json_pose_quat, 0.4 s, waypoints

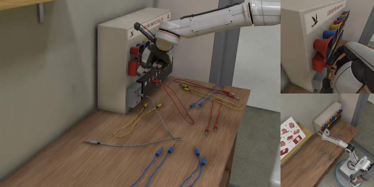R 768 -39 203, 49 5 -87, 13 -99 1, 25, tips 23 43 155, 22 117 162, 9 62 95, -14 60 82, -32 58 74. Base. Camera 169 1244 684, 39 -84 -37, -90 -43 4
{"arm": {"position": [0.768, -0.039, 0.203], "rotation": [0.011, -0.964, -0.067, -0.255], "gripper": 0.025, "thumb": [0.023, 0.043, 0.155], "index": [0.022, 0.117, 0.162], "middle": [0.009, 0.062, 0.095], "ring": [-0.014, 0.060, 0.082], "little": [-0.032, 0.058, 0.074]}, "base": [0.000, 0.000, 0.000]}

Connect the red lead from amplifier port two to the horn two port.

{"arm": {"position": [0.767, 0.061, 0.156], "rotation": [0.013, -0.966, -0.050, -0.252], "gripper": 0.005, "thumb": [0.024, 0.044, 0.155], "index": [0.027, 0.077, 0.147], "middle": [0.009, 0.062, 0.105], "ring": [-0.014, 0.058, 0.090], "little": [-0.030, 0.054, 0.081]}}
